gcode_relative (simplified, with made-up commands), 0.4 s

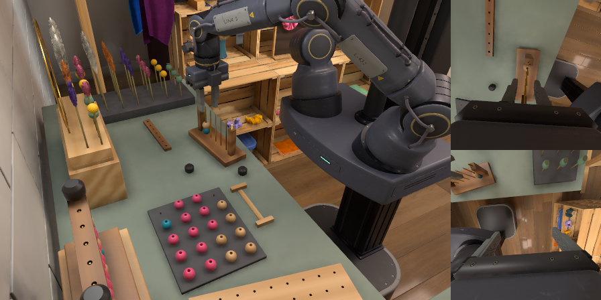R 230 -403 252, 0 0 -100, 0 -100 0, 110. L 398 -212 129, 0 0 -100, -99 -17 0, 34. Base. Camera 737 580 612, -36 -72 -60, -90 44 1

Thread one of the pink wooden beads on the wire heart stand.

T2 G91 G1 X40.0 Y71.4 Z4.1
